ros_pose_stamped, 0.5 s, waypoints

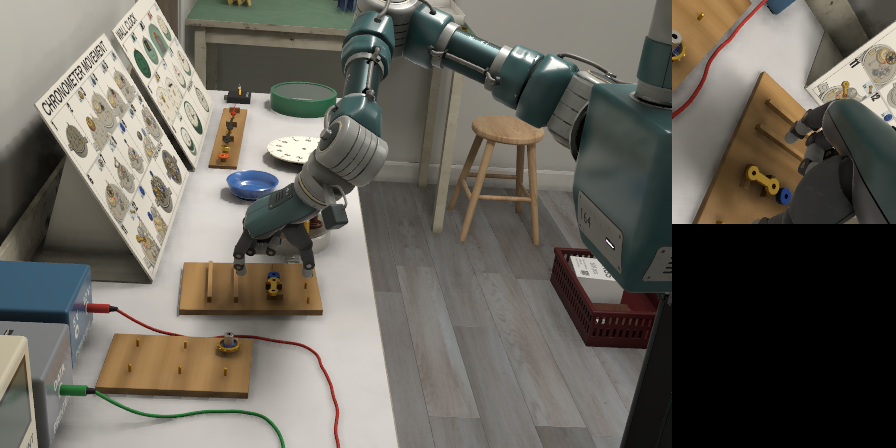R 509 -117 56, -9 -25 -97, 99 -15 -5, 53, tips 15 0 124, 15 92 125, 6 43 74, -10 40 66, -22 39 59. Camera 600 920 623, -15 -89 -43, -99 13 8
pose: {position: {x: 0.5085, y: -0.1170, z: 0.0563}, orientation: {x: 0.749, y: 0.649, z: -0.115, w: 0.064}}
gripper: {position: 0.0529}
thumb: {thumb_x: 0.0152, thumb_y: 0.0000, thumb_z: 0.1244}
index: {index_x: 0.0150, index_y: 0.0925, index_z: 0.1253}
middle: {middle_x: 0.0062, middle_y: 0.0433, middle_z: 0.0742}
ring: {ring_x: -0.0099, ring_y: 0.0402, ring_z: 0.0660}
little: {little_x: -0.0217, little_y: 0.0387, little_z: 0.0592}

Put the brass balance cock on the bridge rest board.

pose: {position: {x: 0.5075, y: -0.1090, z: 0.0563}, orientation: {x: 0.729, y: 0.633, z: -0.189, w: 0.178}}
gripper: {position: 0.0406}
thumb: {thumb_x: 0.0152, thumb_y: 0.0090, thumb_z: 0.1245}
index: {index_x: 0.0150, index_y: 0.0831, index_z: 0.1253}
middle: {middle_x: 0.0065, middle_y: 0.0434, middle_z: 0.0747}
ring: {ring_x: -0.0099, ring_y: 0.0402, ring_z: 0.0671}
little: {little_x: -0.0212, little_y: 0.0395, little_z: 0.0591}
